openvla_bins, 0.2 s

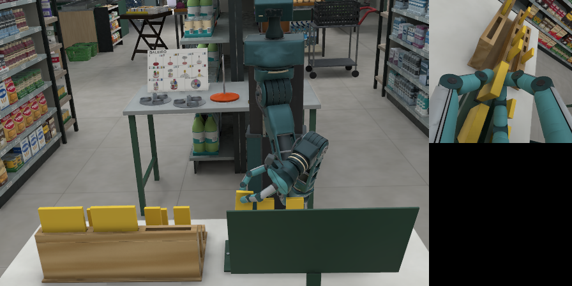R 85 146 1271, -84 49 22, 2 -37 93, 7, tips 0 -19 152, 8 4 149, -7 4 149. Base. Camera 1696, -5 -93 -37

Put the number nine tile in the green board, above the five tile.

124 135 131 128 133 115 0 128 128 128 128 128 128 128 128 128 128 128 128
